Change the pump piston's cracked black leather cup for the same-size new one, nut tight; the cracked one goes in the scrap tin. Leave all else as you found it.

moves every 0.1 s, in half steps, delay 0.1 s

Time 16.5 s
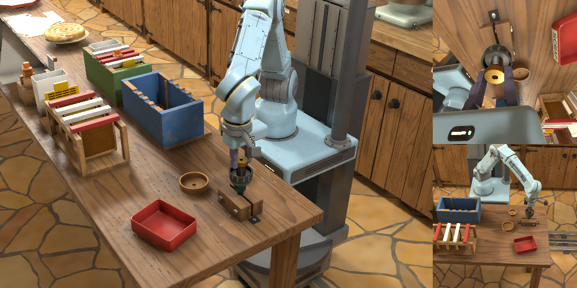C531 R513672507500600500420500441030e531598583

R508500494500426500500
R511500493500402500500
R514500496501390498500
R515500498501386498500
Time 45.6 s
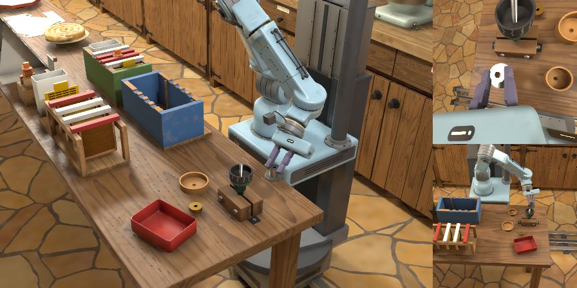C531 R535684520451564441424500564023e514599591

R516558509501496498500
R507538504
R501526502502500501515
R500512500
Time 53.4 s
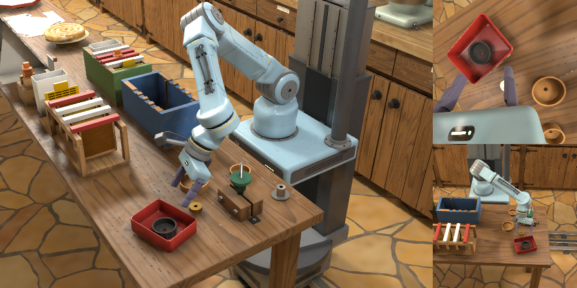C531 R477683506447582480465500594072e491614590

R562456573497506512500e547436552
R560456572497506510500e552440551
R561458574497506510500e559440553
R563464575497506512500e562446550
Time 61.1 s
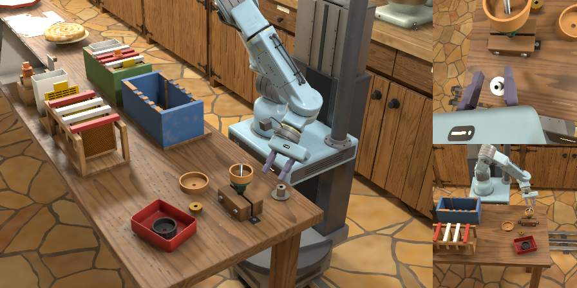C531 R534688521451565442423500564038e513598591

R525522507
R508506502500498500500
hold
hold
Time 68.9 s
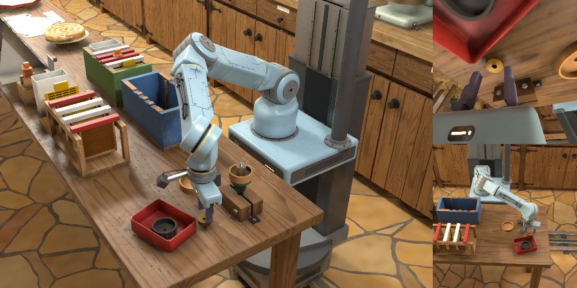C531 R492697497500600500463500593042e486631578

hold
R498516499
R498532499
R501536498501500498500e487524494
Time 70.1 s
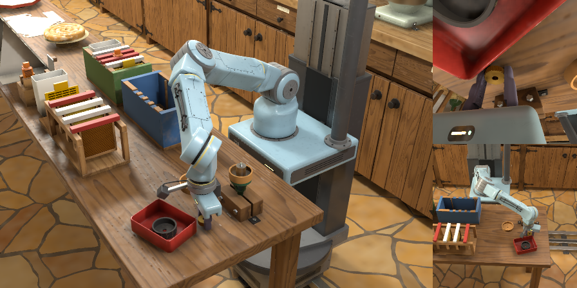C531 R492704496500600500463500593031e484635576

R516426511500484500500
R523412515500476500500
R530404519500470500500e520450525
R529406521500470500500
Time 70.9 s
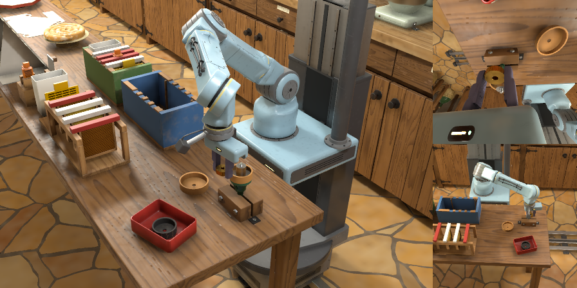C531 R503671504500600500430500572031e492617585

R533478522500468500500
R531486522500468500500e500488515
R529492521500468500500
R524498518500474500500
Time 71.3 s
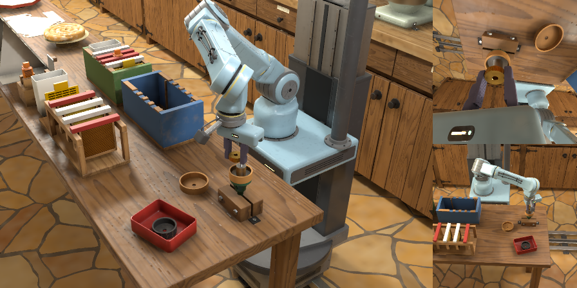C531 R510666509500600499415500552031e494612589

R516500511500484500500
hold
hold
hold
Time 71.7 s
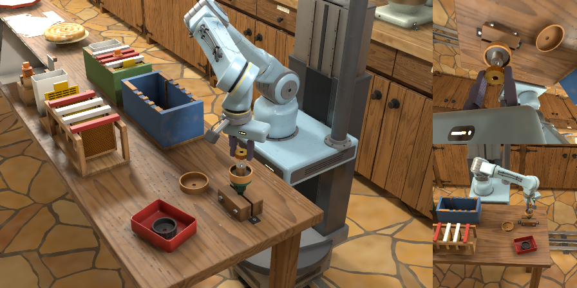C531 R512666511500600499410500544031e494611591

R500510500
R500520500501500498500
R498522499
R498518499
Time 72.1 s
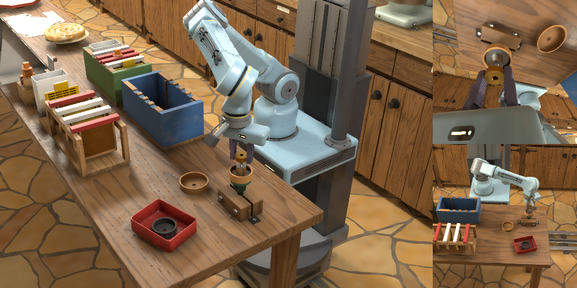C531 R512669511500600500410501544031e493612590

hold
hold
hold
R499500502502520501500
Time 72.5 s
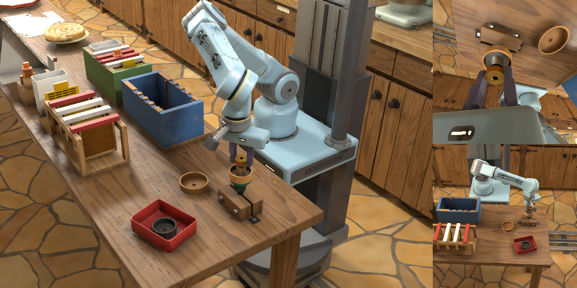C531 R513671511501600500410501544030e492613590

R503500505502544501500
R506502508501572502500e537464509
R508502509501596502500e574438509
R510502507501604502500e579442507
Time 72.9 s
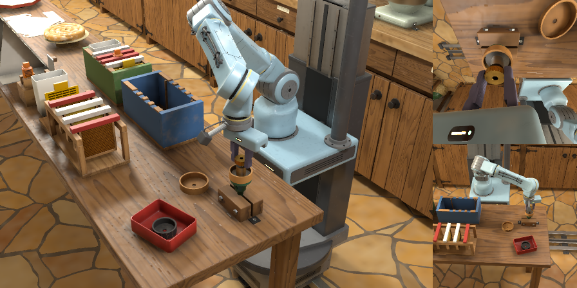C531 R513671512500600500434500575030e496609591

R511502505501606502500e560462503
R512502503502604501500
R511502499502604501500
R511502497502604501500
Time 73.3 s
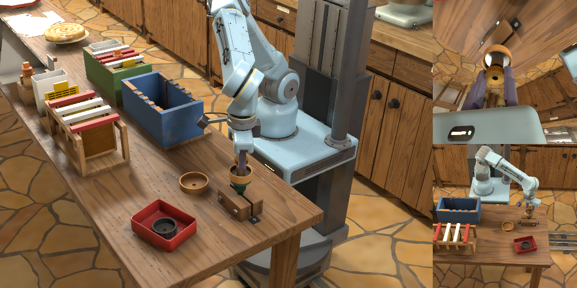C531 R516671513501600499506500600030e508600592

R510502495502602501500
R509502492502604501500
R507502490502606501500
R505502489502608501500
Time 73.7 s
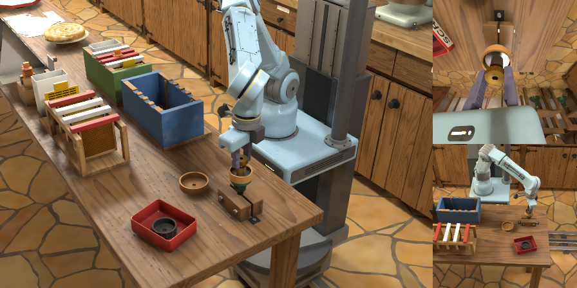C531 R519671511500600499574500567030e515598591

R503502488502608501500
R500502487502608501500e517504484
R498502487502606501500
R495502488502610501500
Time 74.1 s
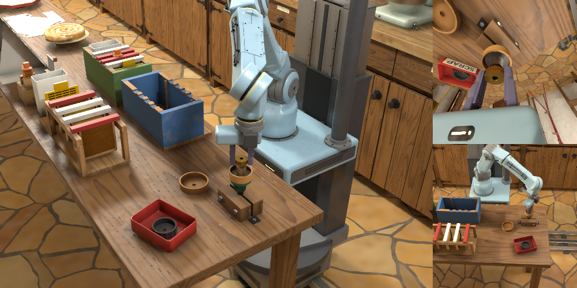C531 R520671509500600500600500494030e520598588

R493502488502610501500
R489502488502612501500
R488502492502612501500
R485502494502614501500
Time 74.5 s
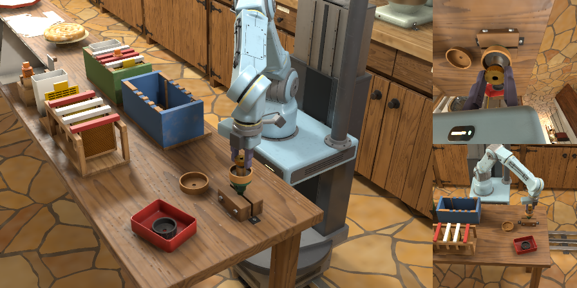C531 R518671506500600500563500422030e525598585

R484502497502614501500
R484502499502614501500
R484502504502612501500
R486502506502612501500
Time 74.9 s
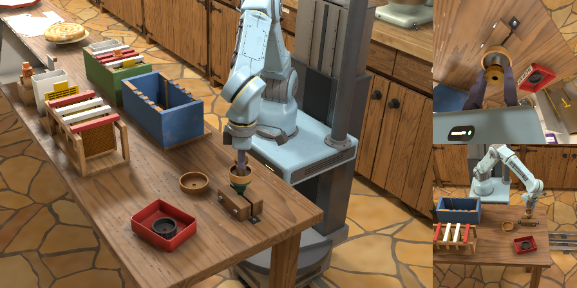C531 R515671505501600499483499401030e529598583

R485502508502610501500e513498498
R489502507502586501500e509498498
R492502506502558501511e506498500
R493502502502532501500
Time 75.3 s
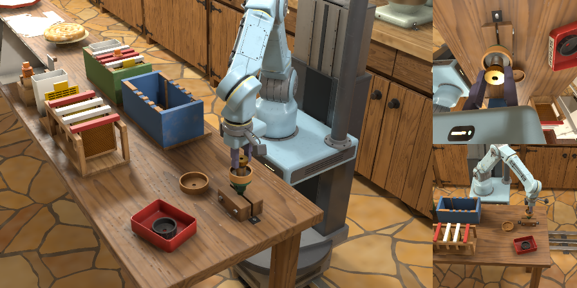C531 R513671506500600499423500436031e532598582

R496500499
R499498496500484500500
R502498494500460500500
R509500492500428500500
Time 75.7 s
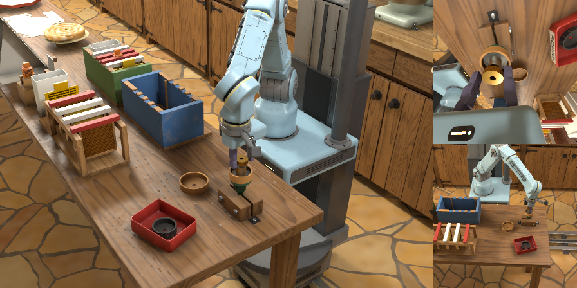C531 R512671506500600500422500437042e532598582

R513500491500402500500
R515500492501390498500
R518500495501388498500
R519500499500388500500
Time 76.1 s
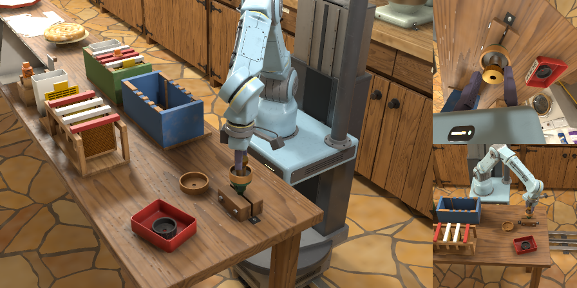C531 R515671504500600500484500401042e529599582

R518500503500388500500
R517500507500388500500
R514500510501386498500
R513498514501388498500
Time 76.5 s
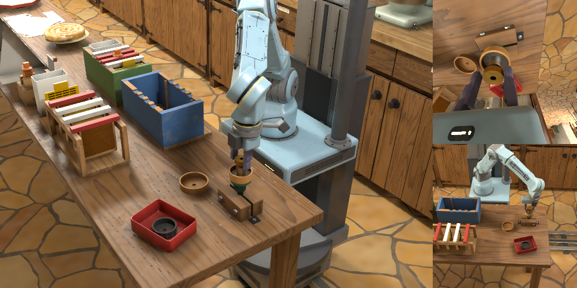C531 R519671505500600500563500423042e526599583

R510500515500388500500
R508500517498388499500e473498519
R501500517499390498500
R497500518501392498500
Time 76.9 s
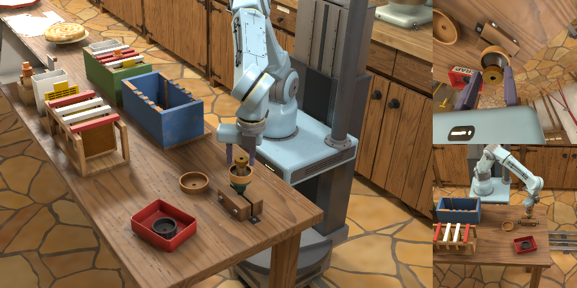C531 R521671509500600500600500495042e522598587

R497500516500392500500
R492500514498394499500
R488500513500394500500
R488500511500398500500
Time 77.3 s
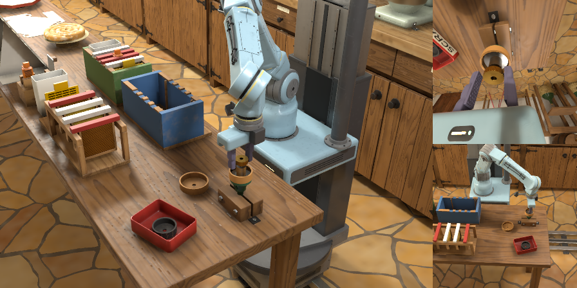C531 R519671512500600500573500568042e516598590

R487500509501396498500
R484500506501398498500
R483500501498396499500
R484500497498396499500e463518504
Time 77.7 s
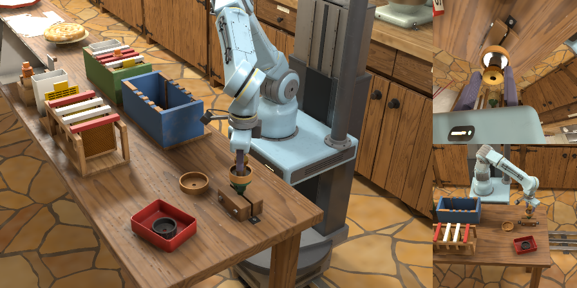C531 R516671514500600500504500600042e511599592

R483500495500398500500
R484500491500396500500e454530495
R488500490501400498500e433548493
R490502491501416498500e436552490
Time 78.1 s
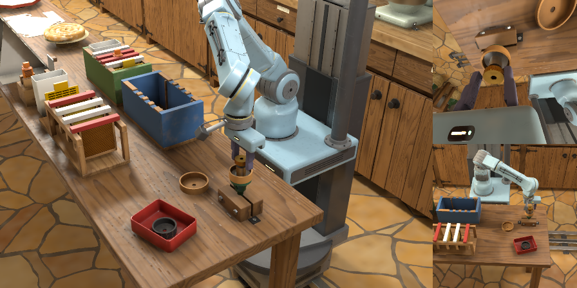C531 R513671512500600500433500574042e502604592

R497500489500440500460e465534490
R504498493500466500460e490512493
R503500497500488500460
R500502500500498500466
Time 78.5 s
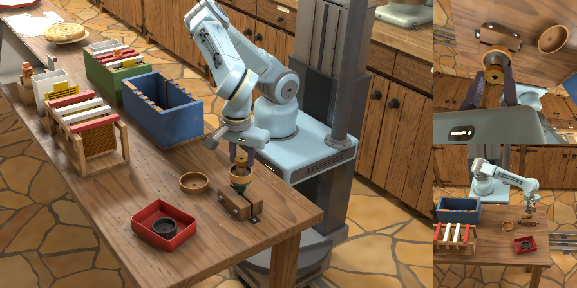C531 R512671511500600500410500544031e494611590

hold
hold
hold
hold
R501502502500520500500
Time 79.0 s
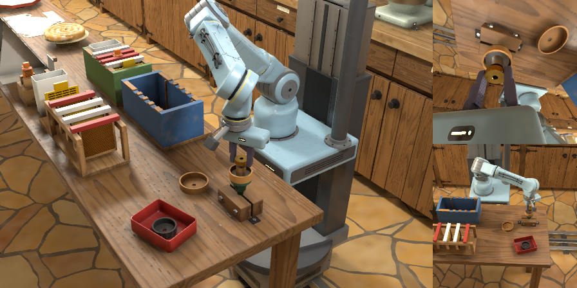C531 R512671511500600500410500544031e494611590

R503502505500544500500
R506502508500570500500e539466508
R508502509500590500500e571446508
R510502507501602502500e563456506
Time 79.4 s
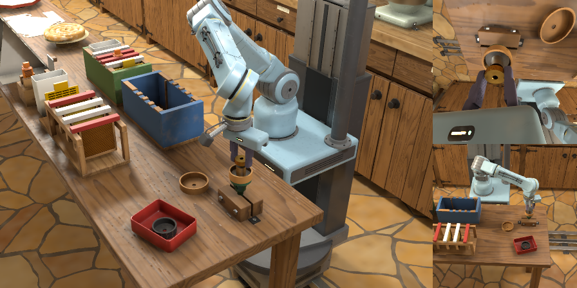C531 R513671512501600500427500569031e497608591

R511502505501606502500e543472502
R512502503502604501500
R513502500502602501500
R511502497502602501500
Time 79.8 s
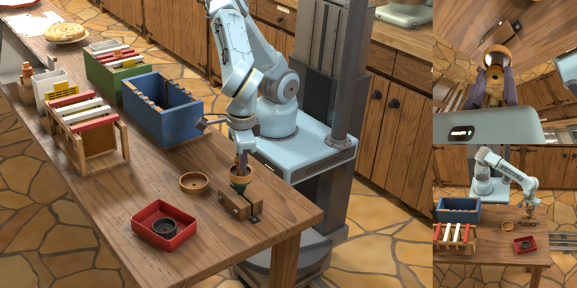C531 R516671513501600500495500600031e508601592

R512504495502604501500
R511504493502604501500
R509504490502606501500
R505504489502606501500
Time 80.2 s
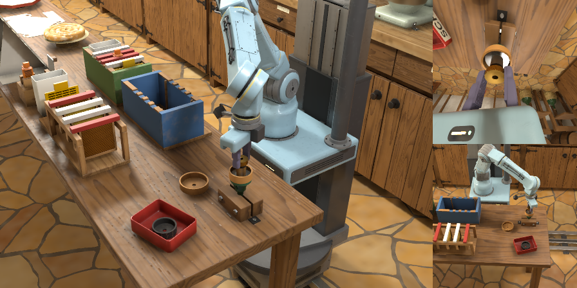C531 R519671512500600499566500575031e515598591

R504504487502608501500
R500504485502608501500
R498504487502606501500e515506484
R496504486502608501500
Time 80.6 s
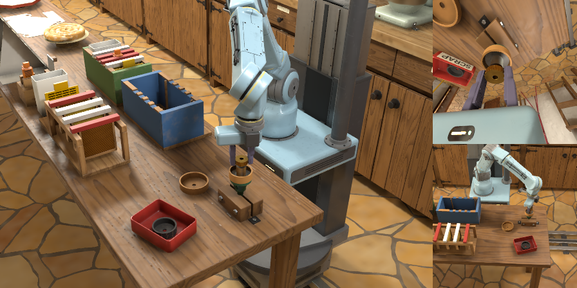C531 R520671509500600499600500505031e521597588

R491504487502608501500
R489504488502610501500
R486504490502612501500
R485504494502614501500
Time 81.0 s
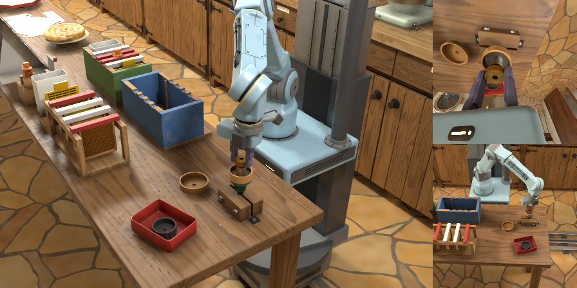C531 R519671506500600500573500431031e525598585

R484504497502612501500
R484504499502612501500
R482504503502612501500
R484504506502614501500
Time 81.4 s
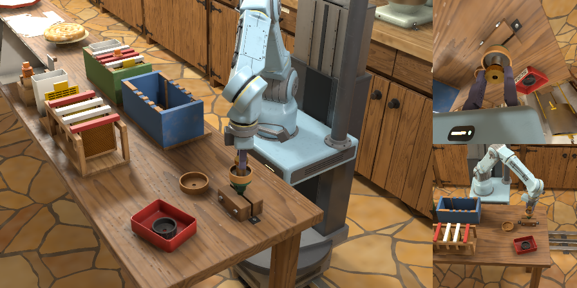C531 R516671505500600500497500400031e529598583

R485504508502612501500
R489504509502590501500
R491504508502562501511e504498501
R493504504502534501500
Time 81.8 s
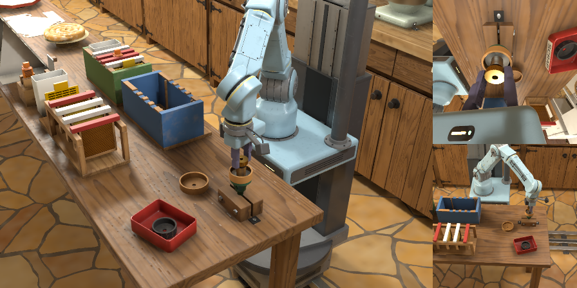C531 R513671506500600499427500432031e533598582

R492504500
R499500496500486500500
R504498495500462500500
R509500492500432500500
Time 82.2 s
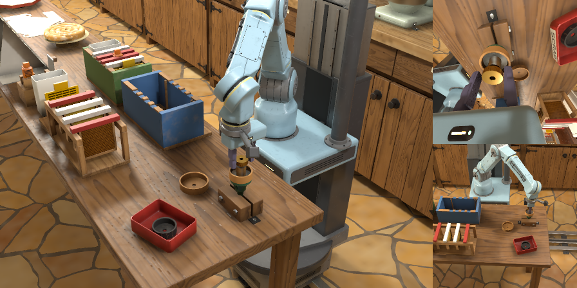C531 R512671506500600500420500441042e532598582

R514500489500404500500
R515500492501390498500
R516500494501388498500
R517502499500388500500
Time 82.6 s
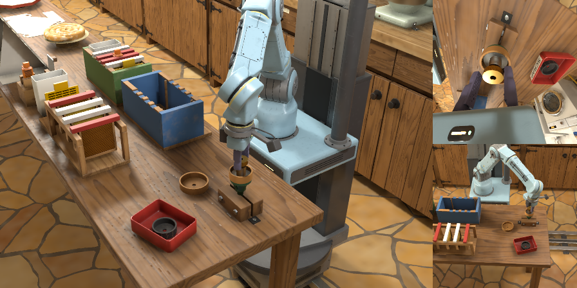C531 R514671505500600500471500404042e529599582

R518500503500386500500
R517500507500388500500
R516500509501388498500
R515498513501388498500
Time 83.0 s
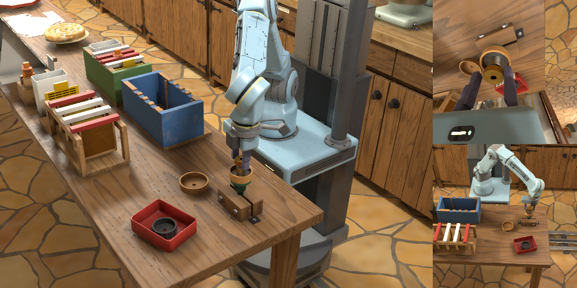C531 R518671505500600500553500415042e526599583

R510500515498388499500
R506500516498388499500e473496519
R501500517500390500500e472500517
R497500518500390500500e474500517
